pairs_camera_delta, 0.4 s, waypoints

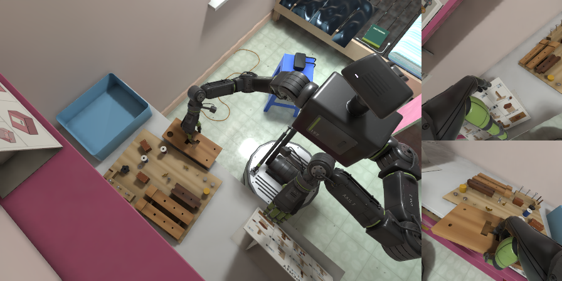R -71 -25 1302, 21 49 85, -58 76 -29, 24, tips 13 23 124, 14 78 125, 6 45 63, -10 43 56, -22 42 51. L 227 206 898, -1 36 93, 67 -69 27, 96, tips 15 12 123, 21 -106 124, 4 -106 125, -13 -107 122, -28 -104 102. Base. Camera 1261, 1 -36 -93

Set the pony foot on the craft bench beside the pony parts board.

R: position x=-2 y=+7 z=+19 rotation rx=-4.3 ry=+3.3 rz=-0.7 grip=-15 thumb thumb_x=+4 thumb_y=+37 thumb_z=-14 index index_x=+6 index_y=-40 index_z=-14 middle middle_x=+0 middle_y=+0 middle_z=+0 ring ring_x=+0 ring_y=+0 ring_z=+0 little little_x=+1 little_y=+0 little_z=+0 | L: position x=+0 y=+0 z=+0 | base forward=+0 left=+0 turn_left=+0.0
